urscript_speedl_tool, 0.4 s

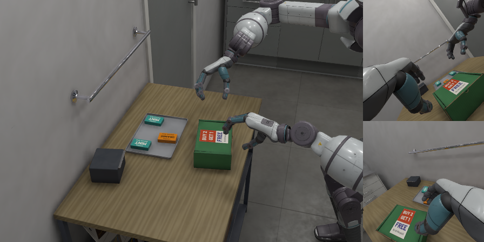R 111 932 1464, -2 75 -66, -100 0 4, 70, tips 21 13 153, 30 103 154, 6 103 155. L 182 942 1197, -58 77 27, 69 64 -33, 70, tips 21 -13 153, 30 -103 155, 5 -103 154. Base. Camera 1128, -1 59 81, 100 2 0

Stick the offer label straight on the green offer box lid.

halt
